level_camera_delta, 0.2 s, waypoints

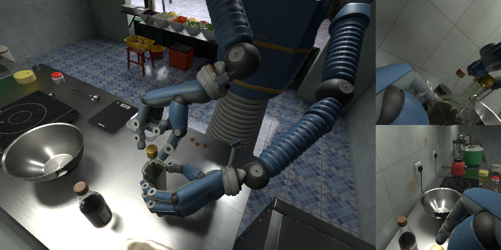R -69 413 323, -25 85 -47, -88 1 47, 24, tips 26 40 198, 28 110 200, 11 70 120, -19 65 106. L -66 564 317, -79 34 50, 54 0 84, 55, tips 26 -36 197, 36 -117 200, 7 -118 199, -22 -116 194. Camera 708, 5 71 71, 100 -7 0

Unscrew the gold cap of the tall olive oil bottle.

R500501502500492500484t500511500i501486500m500500500r500500499 L500500500500500500485t502466491i500522496m500509498r501504499
